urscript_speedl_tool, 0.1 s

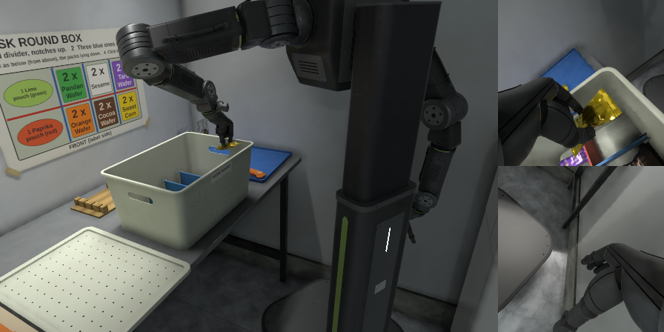R 523 745 1007, 11 98 -18, -51 21 83, 81, tips 13 -10 103, 18 89 104, 3 90 105, -11 90 102, -24 88 86. L -89 394 1073, 3 98 -17, -47 -14 -87, 9, tips 13 -24 104, 13 -55 105, 5 -36 61, -8 -34 55, -18 -33 49. Base. Camera 1317, -1 41 91, 100 3 0

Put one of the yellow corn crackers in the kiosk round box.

speedl(in_tool([0.001, 0.003, -0.001, 0.00, 0.00, 0.00]), a=5) # right
rq_move(0) # right
set_thumb([0.000, 0.000, 0.000]) # right
set_index([0.000, 0.000, 0.000]) # right
set_middle([0.000, 0.000, 0.000]) # right
set_ring([0.000, 0.000, 0.000]) # right
set_little([0.000, 0.000, 0.000]) # right
speedl(in_tool([-0.014, -0.018, 0.128, 0.00, 0.00, 0.00]), a=5) # left
rq_move(232) # left
set_thumb([0.000, 0.000, 0.000]) # left
set_index([0.000, 0.000, 0.000]) # left
set_middle([0.000, 0.000, 0.000]) # left
set_ring([0.000, 0.000, 0.000]) # left
set_little([0.000, 0.000, 0.000]) # left
set_base([0.000, 0.000, 0.00])
